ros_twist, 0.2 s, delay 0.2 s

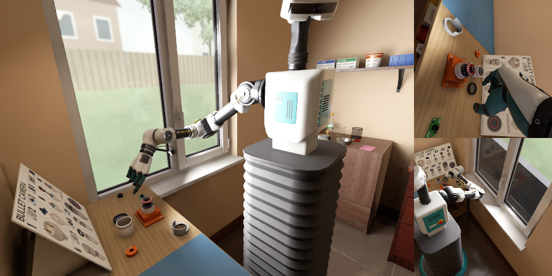R 480 -418 111, 41 -24 -88, 53 85 1, 33, tips 15 14 124, 15 80 125, 6 44 74, -10 41 64, -21 39 59. Base. Camera 742 326 520, -64 -72 -28, -74 68 -5

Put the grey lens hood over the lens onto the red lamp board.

twist: {linear: {x: 0.025, y: -0.225, z: -0.067}, angular: {x: -0.02, y: 0.01, z: -0.33}}
gripper: {position: 0.033}
thumb: {thumb_x: 0.000, thumb_y: 0.000, thumb_z: 0.000}
index: {index_x: 0.000, index_y: 0.000, index_z: 0.000}
middle: {middle_x: 0.000, middle_y: 0.000, middle_z: 0.000}
ring: {ring_x: 0.000, ring_y: -0.005, ring_z: 0.004}
little: {little_x: 0.000, little_y: 0.000, little_z: 0.000}
cmd_vel: {linear: {x: 0.000, y: 0.000}, angular: {z: 0.00}}
